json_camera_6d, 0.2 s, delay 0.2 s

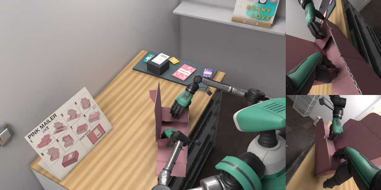R 227 110 1696, -16 76 63, -62 43 -66, 83, tips 15 -7 124, 21 89 125, 4 94 125, -12 99 122, -28 102 103. L 141 269 1585, -31 67 68, -3 70 -71, 0, tips 12 -36 125, 20 -51 126, 5 -49 124, -12 -49 121, -27 -50 109. Base. Camera 2173, -8 -72 -69
{"right": {"position": [0.227, 0.110, 1.696], "rotation": [0.773, 0.494, -0.399, -0.615, 0.426, -0.664], "gripper": 0.083, "thumb": [0.015, -0.007, 0.124], "index": [0.021, 0.089, 0.125], "middle": [0.004, 0.094, 0.125], "ring": [-0.012, 0.099, 0.122], "little": [-0.028, 0.102, 0.103]}, "left": {"position": [0.141, 0.269, 1.585], "rotation": [0.950, 0.243, 0.197, -0.032, 0.702, -0.711], "gripper": 0.000, "thumb": [0.012, -0.036, 0.125], "index": [0.020, -0.051, 0.126], "middle": [0.005, -0.049, 0.124], "ring": [-0.012, -0.049, 0.121], "little": [-0.027, -0.050, 0.109]}, "base": [0.000, 0.000, 0.000]}

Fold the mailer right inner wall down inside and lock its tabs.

{"right": {"position": [0.221, 0.112, 1.702], "rotation": [0.873, 0.424, -0.238, -0.449, 0.511, -0.733], "gripper": 0.071, "thumb": [0.015, -0.001, 0.126], "index": [0.021, 0.083, 0.125], "middle": [0.004, 0.086, 0.125], "ring": [-0.012, 0.099, 0.122], "little": [-0.028, 0.106, 0.101]}, "left": {"position": [0.143, 0.288, 1.597], "rotation": [0.955, 0.242, 0.171, -0.040, 0.677, -0.735], "gripper": 0.000, "thumb": [0.016, -0.055, 0.118], "index": [0.020, -0.042, 0.122], "middle": [0.005, -0.048, 0.123], "ring": [-0.012, -0.049, 0.121], "little": [-0.027, -0.050, 0.109]}, "base": [0.000, 0.000, 0.000]}
